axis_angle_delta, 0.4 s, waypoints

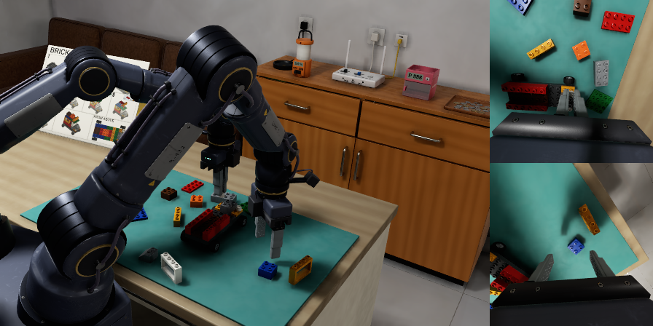R 437 -332 83, 0 0 -100, -59 -81 0, 71. L 562 -119 87, 0 0 -100, 100 5 0, 8. Base. Camera -393 -779 719, 77 47 -43, 54 -84 5

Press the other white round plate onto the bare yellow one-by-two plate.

right position: 0.0 0.0 0.0; rotation: -0.28 0.19 -0.94 0.2
left position: 0.0 -0.2 -0.1; rotation: 0.11 0.12 0.99 0.5; gripper: 0.0
base: 0.0 0.0 0.0
